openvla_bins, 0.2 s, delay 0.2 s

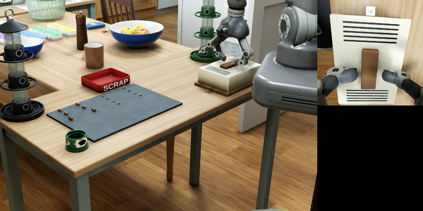R 268 -164 1689, -4 89 44, -70 -34 63, 43, tips 0 -35 158, 30 121 161, 0 32 160, -30 124 158. Base. Camera 1403, 1 -91 -42

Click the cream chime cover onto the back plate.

128 106 118 125 129 127 71 128 128 128 128 128 128 128 128 128 128 128 128 128 128 128
